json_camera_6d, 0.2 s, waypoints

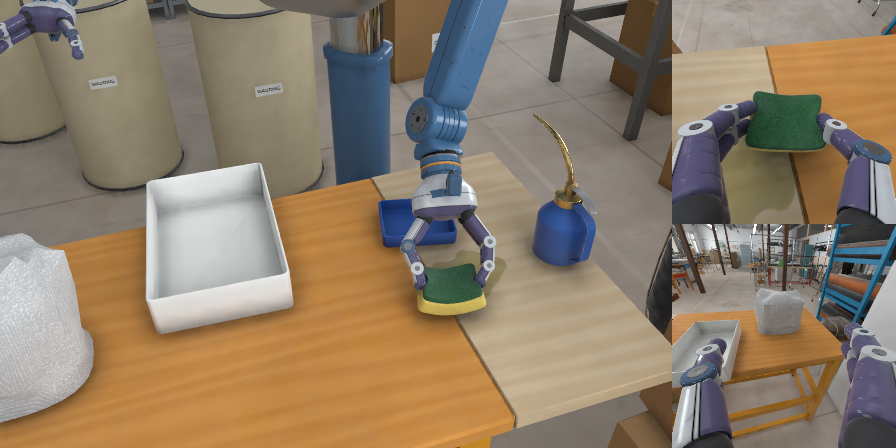R -509 -289 1056, 6 75 -65, -100 1 -7, 126, tips 0 -75 146, 12 74 147, -12 74 147. L 164 75 895, 5 97 -23, -100 6 0, 68, tips 0 45 146, 12 -38 147, -12 -43 147. Camera 1537, -5 -78 -63
{"right": {"position": [-0.509, -0.289, 1.056], "rotation": [0.050, -0.657, -0.752, -0.997, 0.009, -0.074], "gripper": 0.126, "thumb": [0.000, -0.075, 0.146], "index": [0.012, 0.074, 0.147], "middle": [-0.012, 0.074, 0.147]}, "left": {"position": [0.164, 0.075, 0.895], "rotation": [-0.013, -0.234, -0.972, -0.998, 0.056, 0.000], "gripper": 0.068, "thumb": [0.000, 0.045, 0.146], "index": [0.012, -0.038, 0.147], "middle": [-0.012, -0.043, 0.147]}}

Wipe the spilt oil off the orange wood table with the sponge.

{"right": {"position": [-0.509, -0.288, 1.056], "rotation": [0.049, -0.656, -0.753, -0.997, 0.011, -0.074], "gripper": 0.126, "thumb": [0.000, -0.075, 0.146], "index": [0.012, 0.074, 0.147], "middle": [-0.012, 0.074, 0.147]}, "left": {"position": [0.169, 0.069, 0.900], "rotation": [0.003, -0.225, -0.974, -0.996, 0.082, -0.022], "gripper": 0.053, "thumb": [0.000, 0.041, 0.146], "index": [0.012, -0.036, 0.146], "middle": [-0.012, -0.038, 0.146]}}
